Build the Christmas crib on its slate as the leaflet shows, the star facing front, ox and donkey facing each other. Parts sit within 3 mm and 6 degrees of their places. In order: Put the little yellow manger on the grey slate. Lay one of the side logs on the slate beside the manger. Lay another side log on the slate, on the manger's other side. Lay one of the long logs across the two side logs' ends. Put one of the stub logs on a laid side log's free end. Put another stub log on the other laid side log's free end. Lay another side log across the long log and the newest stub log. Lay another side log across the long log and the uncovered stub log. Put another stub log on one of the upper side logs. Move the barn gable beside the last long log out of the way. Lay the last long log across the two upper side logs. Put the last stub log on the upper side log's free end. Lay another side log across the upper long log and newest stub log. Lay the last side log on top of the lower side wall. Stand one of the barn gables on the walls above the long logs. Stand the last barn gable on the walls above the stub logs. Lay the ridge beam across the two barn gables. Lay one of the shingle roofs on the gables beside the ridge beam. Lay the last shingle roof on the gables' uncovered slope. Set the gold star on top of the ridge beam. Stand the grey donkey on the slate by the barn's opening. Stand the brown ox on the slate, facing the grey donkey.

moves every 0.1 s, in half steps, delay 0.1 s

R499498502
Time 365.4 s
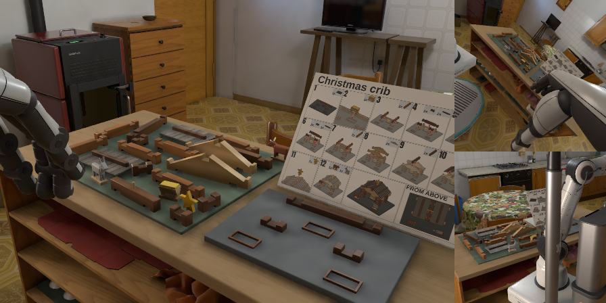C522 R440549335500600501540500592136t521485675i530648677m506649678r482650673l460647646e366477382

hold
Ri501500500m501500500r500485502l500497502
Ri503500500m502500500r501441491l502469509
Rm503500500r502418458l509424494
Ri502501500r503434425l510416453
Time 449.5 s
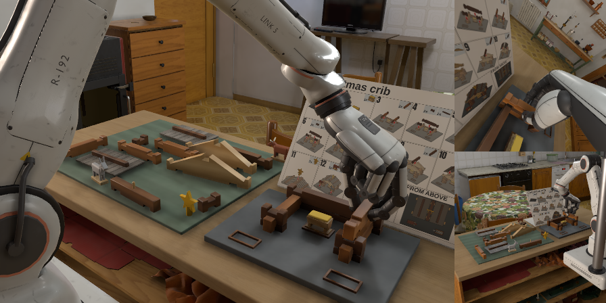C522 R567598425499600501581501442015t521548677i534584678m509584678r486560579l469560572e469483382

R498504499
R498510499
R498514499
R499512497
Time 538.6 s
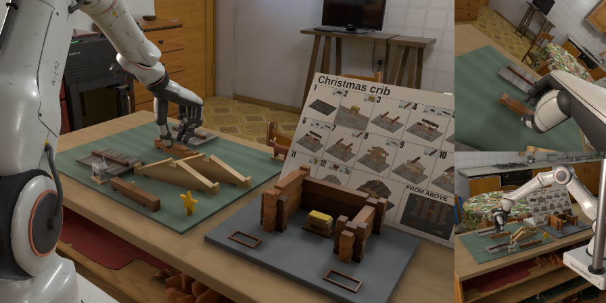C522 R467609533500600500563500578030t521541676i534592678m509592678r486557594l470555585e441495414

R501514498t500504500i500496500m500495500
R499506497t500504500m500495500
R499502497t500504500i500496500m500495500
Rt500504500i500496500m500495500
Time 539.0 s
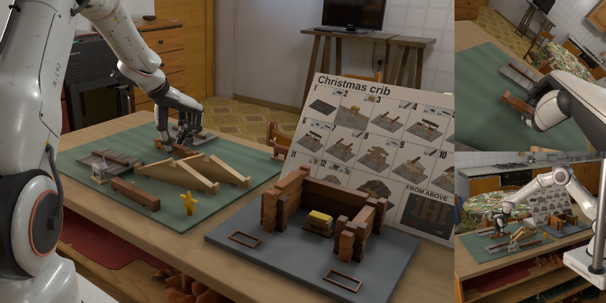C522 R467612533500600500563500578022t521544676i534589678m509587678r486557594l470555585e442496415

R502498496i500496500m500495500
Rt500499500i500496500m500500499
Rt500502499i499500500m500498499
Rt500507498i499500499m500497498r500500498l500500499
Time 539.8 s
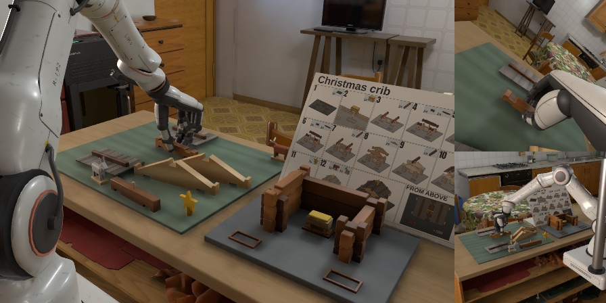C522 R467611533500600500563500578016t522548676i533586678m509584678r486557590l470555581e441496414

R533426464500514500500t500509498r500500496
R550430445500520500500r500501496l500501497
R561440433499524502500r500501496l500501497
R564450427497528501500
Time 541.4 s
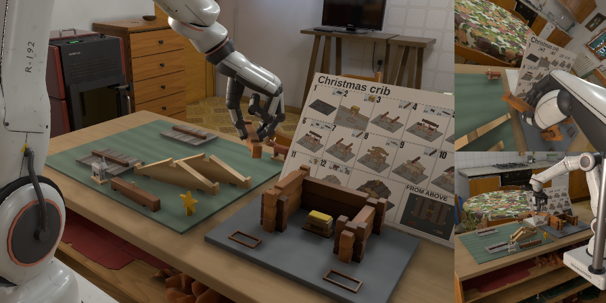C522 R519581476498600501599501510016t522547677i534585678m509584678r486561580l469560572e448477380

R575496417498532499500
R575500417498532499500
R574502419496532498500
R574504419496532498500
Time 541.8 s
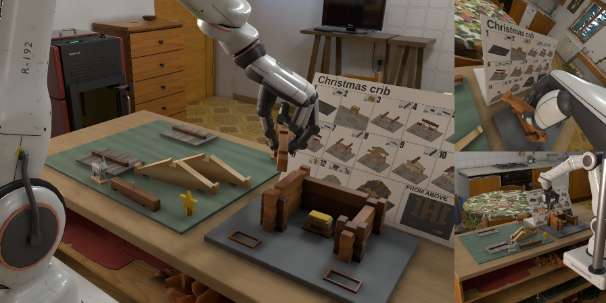C522 R533581461498600501599502490016t522547677i534585678m509584678r486561580l469560572e450476377

R575506417498532499500
R574508419498532499500
R574510419498532499500
R571516420499532497500
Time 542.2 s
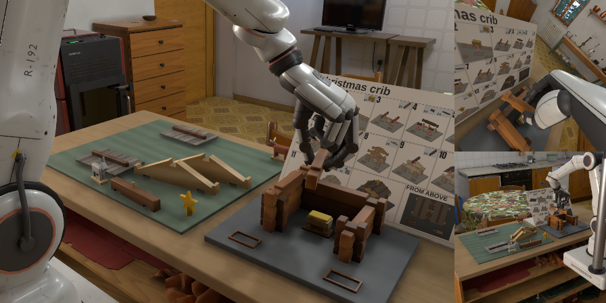C522 R550582441498600501593503464016t522547677i534585678m509584678r486561580l469560572e455477376

R566522426499530497500
R557526438498526499500
R539528454496518498500
R518524477
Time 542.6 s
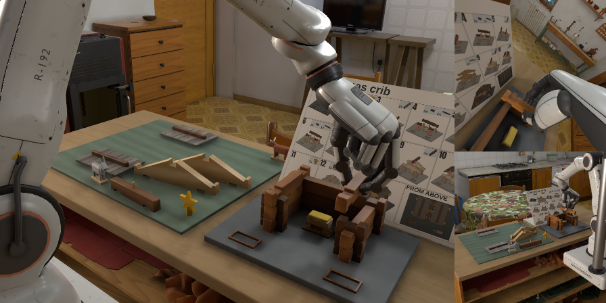C522 R564586426498600502583503445016t522547677i534585678m509584678r486561580l469560572e463479377

R503516493499502497500
hold
hold
hold
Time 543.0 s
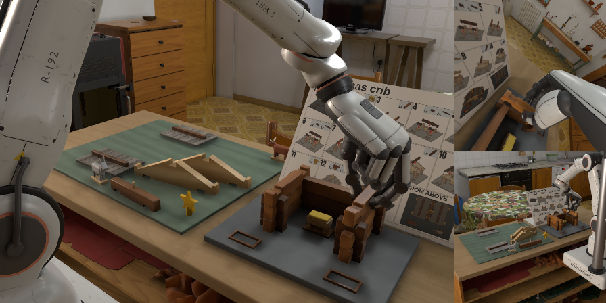C522 R566590423498600501581502442016t522547677i534585678m509584678r486561580l469560572e465480378

hold
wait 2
R497500501
hold
R498498499t499509498
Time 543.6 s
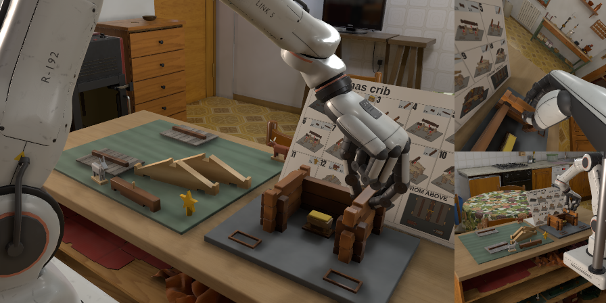C522 R566591423499600501581502442016t522547677i534585678m509584678r486561580l469560572e465481379

hold
hold
hold
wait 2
R497496501496500498500
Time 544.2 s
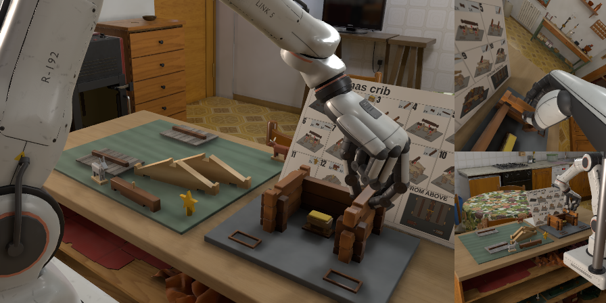C522 R566590423499600501581502442016t521547677i534585678m509584678r486561580l469560572e465481379

R497496501494498498500
R497504501
R498510499497500501500
R498514499
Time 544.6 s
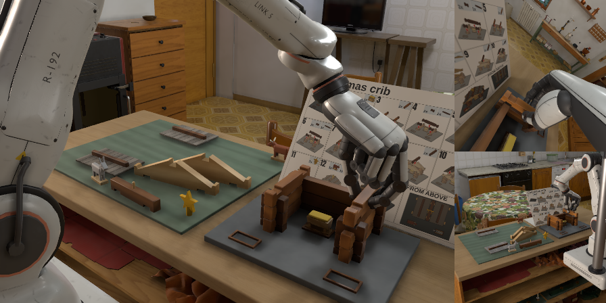C522 R566591423499600498582499442016t521547677i534585678m509584678r486561580l469560572e465481379

R498512499
R499514497
R501512498t500507498i500497499m500496498
R499508497t500502499i500499499m500499499
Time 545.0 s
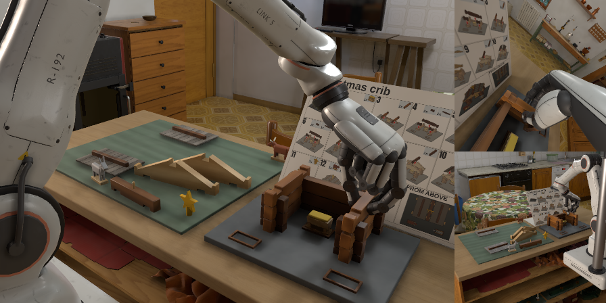C522 R566594423499600497582499442016t521547677i534585678m509584678r486561580l469560572e467482381

R499502497t500499500i500501500m500501500
Rt500499500i500502500m500501500
Rt500498500i500502500m500502500
Rt500498500i500503500m500503500
Rt500495500i500506500m500507500r500499502l500499502
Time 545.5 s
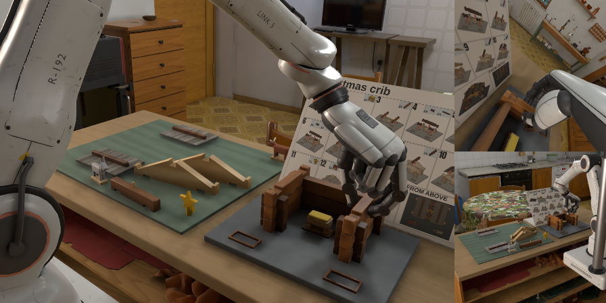C522 R566595423499600497582499442020t521545677i534587677m509586678r486561580l469560572e467482381

Rt500494500i500506501m500507500r500500505
R498498499r500498505l501497507
Rt501498500r500497509l502496506
R498496499l501498507
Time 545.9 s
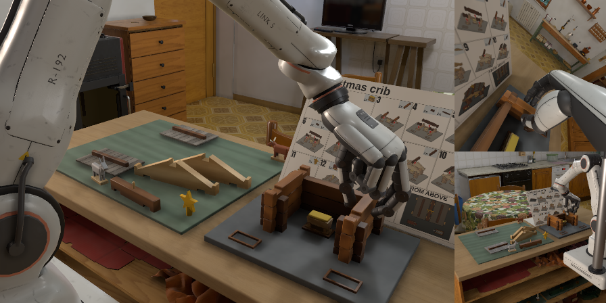C522 R566595423499600497582499442032t521540677i534593678m509593678r486560583l468559574e467482381

R499484497r500499507l501500505
R498470499t500502500i500498500m500499500l500500504
R489460506500494500500m500498500
R474456515500488500500t500502500
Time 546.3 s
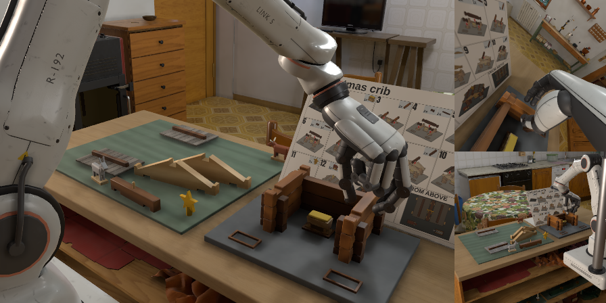C522 R566592423499600497582499442033t522539677i534593678m509594678r486557593l470556583e466481380

R453460528497478501500l501500501
R434470541497468501500
R426482546497464501500
R426488546497462503500
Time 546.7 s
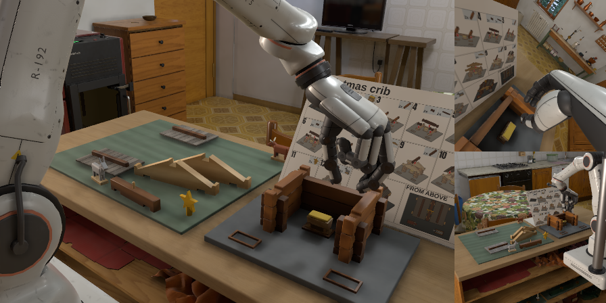C522 R557584430499600496590499456030t522541677i534592678m509592678r486557594l470555585e458478376

R428492547497462503500
R426494546498464504500
R426494546499464502500
R427496549497462501500
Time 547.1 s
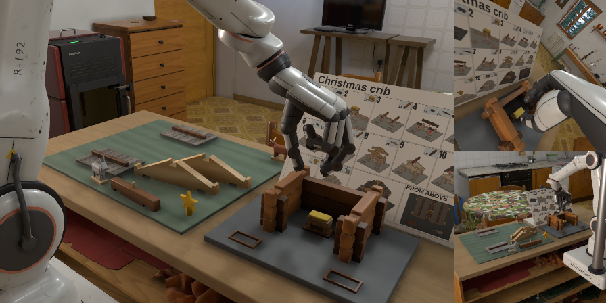C522 R541583440500600493598499483029t522541677i534591678m509592678r486557594l470555585e450475372

R427500549497462503500
R426502546498462504500
R426500546499464502500
R426502546499464502500
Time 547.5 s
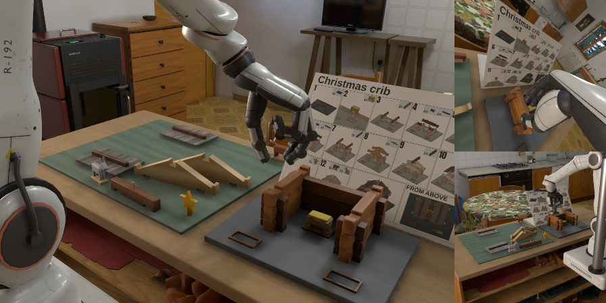C522 R528582450502600490600499508029t522541677i534591678m509592678r486557594l470555585e444473368

R426504546497462501500
R428504547497462501500
R426506546499464502500
R426508546499464502500
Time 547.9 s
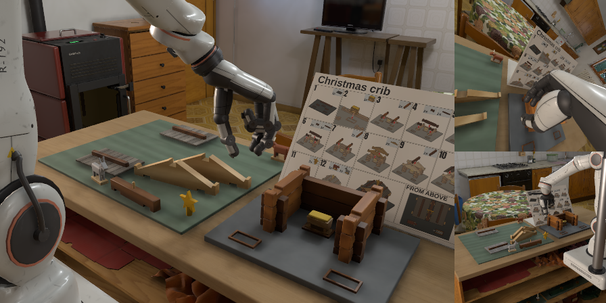C522 R510583461506599488592499538029t522541677i534591678m509592678r486557594l470555585e441473366

R426510546499462502500
R428512547497462501500
R426514546498462499500
R426516546500464500500
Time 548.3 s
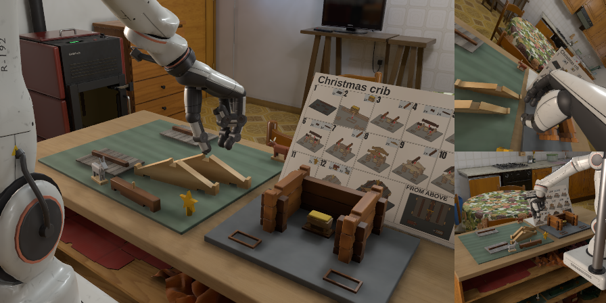C522 R494585472510599488578500562029t522541677i534591678m509592678r486557594l470555585e440473367

R426520546499462502500
R428524547499462502500
R434532541500466500500
R444536535502472501500
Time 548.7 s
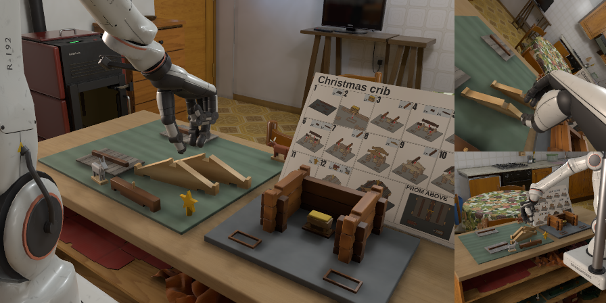C522 R479590483514598489558501581029t522541677i534591678m509592678r486557594l470555585e439474371

R467532521502484501500
R488522508501494503500
R497512501503498503500
hold
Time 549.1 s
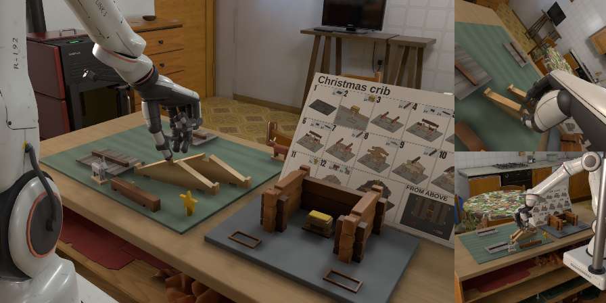C522 R471596488516598490547501589029t522541677i534591678m509592678r486557594l470555585e439475377

R501498498502500501500
hold
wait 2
R503498497
hold
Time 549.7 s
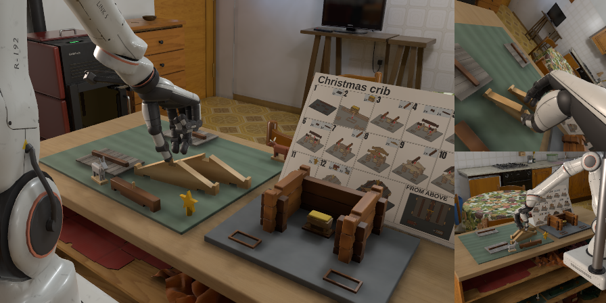C522 R471597488515598492546500589029t522541677i534591678m509592678r486557594l470555585e439475377

hold
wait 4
R500512496
R500524496
R499530497
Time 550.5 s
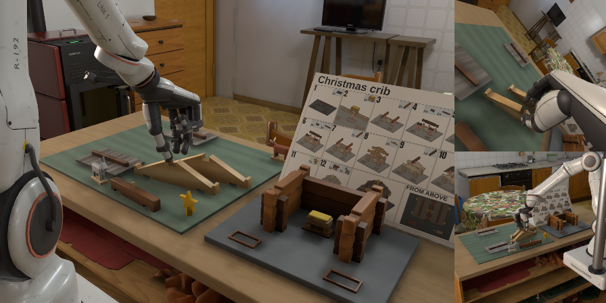C522 R471598488515598492546500589029t522541677i534591678m509592678r486557594l470555585e439475377

R501526498
R501528498
R501526498500500500500t500503500i500496500m500496500
R501518498t500506500i500494500m500494500
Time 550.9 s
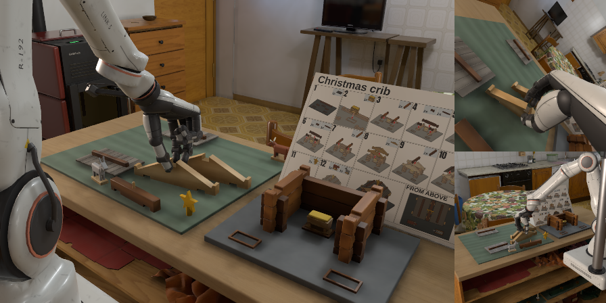C522 R471604488515598491546501589029t522541677i534591678m509592678r486557594l470555585e439476381

R501508498i500493500m500494500
Rt500505500i500493500m500494500
Rt500502500i500496500m500494500
Rt500503499i499497499m500499499
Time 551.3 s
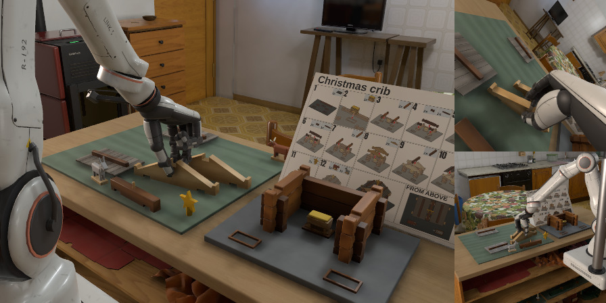C522 R471607488515598491546501589018t522546677i534585679m509585679r486557594l470555585e440477383

Rt500507498i499496498m499498498r500500498l500501498
R502498496t501512497i499495498m499497498r500500496l501500496
R502486496t501512497i499494498m500496498r500500496l501501496
R503470497m500495498r500500496l501501496
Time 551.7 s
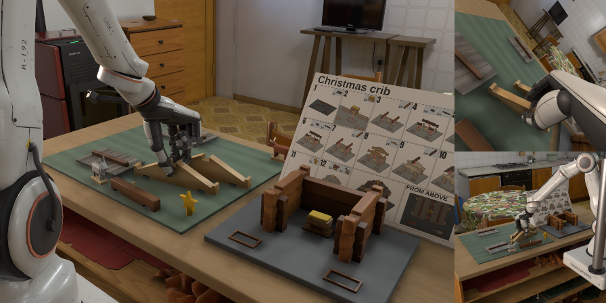C522 R471607488515598491546501589016t522546677i534584678m509584678r486557593l470556583e440477383

R512446492i499493498r500500496l501501496
R529430484500502500500r500500496
R550424476r500501496l500501497
R566430467500504500500r500501496l500501497
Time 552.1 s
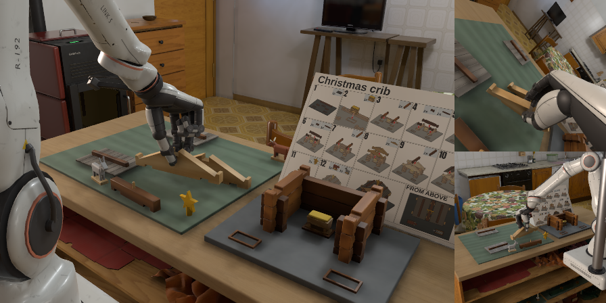C522 R474597486515598492547500588016t522547677i534583678m509584678r486557586l471557578e439475376

R579440462
R585448460498504499500r499501497l500501497
R590456458498506499500
R590464458498506499500r499502498
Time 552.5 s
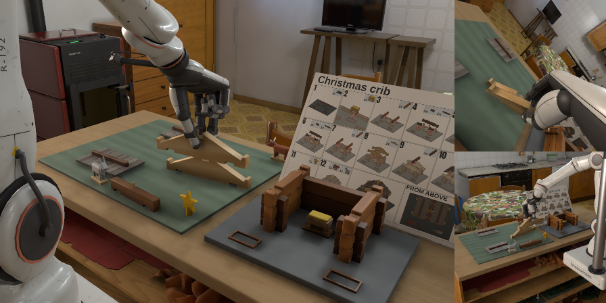C522 R490584479515599491549500587016t521547677i534583678m509584678r486558582l470558574e440473366

R592470457498504499500
R595474456498504499500
R596476454498506499500r500502499l500501499
R596480454
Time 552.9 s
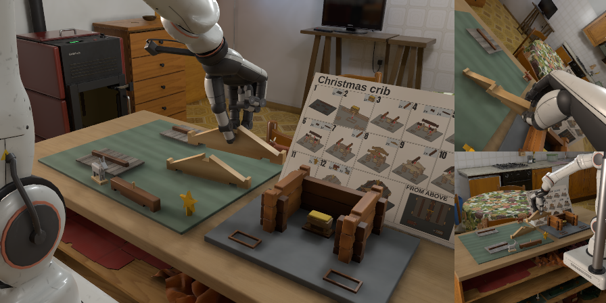C522 R509578470513599490552501586016t521547677i534583678m509584678r486560580l469559573e441472363

R596484454499504497500
R596490454499506497500
R596494454499506497500
R595496456499506497500
